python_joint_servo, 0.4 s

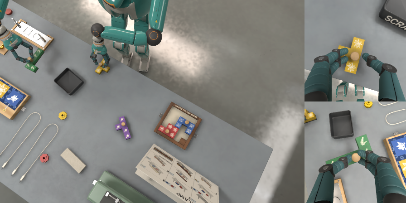R joints 68 81 -51 73 -67 72 -141, 565 -412 165, 28 40 -87, 83 -56 1, 11, tips 0 -15 145, 12 13 146, -12 13 147. L joints 77 21 -67 99 -136 93 -8, 468 -53 46, 41 -3 -91, -8 -100 0, 34, tips 0 26 146, 12 -25 147, -12 -25 147. Torso joints 472. Base. Camera 986 378 1283, -27 -5 -96, -20 98 0
right.servo_j([1.179, 1.406, -0.896, 1.271, -1.171, 1.254, -2.464])
right.gripper.move(0.011)
right.move_thumb(0.000, -0.015, 0.145)
right.move_index(0.012, 0.013, 0.146)
right.move_middle(-0.012, 0.013, 0.147)
left.servo_j([1.341, 0.368, -1.162, 1.726, -2.374, 1.630, -0.141])
left.gripper.move(0.034)
left.move_thumb(0.000, 0.026, 0.146)
left.move_index(0.012, -0.025, 0.147)
left.move_middle(-0.012, -0.025, 0.147)
torso.move(0.472)
base.move(0.000, 0.000, 0.000)

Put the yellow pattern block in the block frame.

right.gripper.move(0.000)
right.move_thumb(0.000, 0.012, 0.130)
right.move_index(0.012, -0.010, 0.134)
right.move_middle(-0.012, -0.011, 0.135)
left.gripper.move(0.017)
left.move_thumb(0.000, 0.016, 0.146)
left.move_index(0.012, -0.015, 0.147)
left.move_middle(-0.012, -0.015, 0.147)
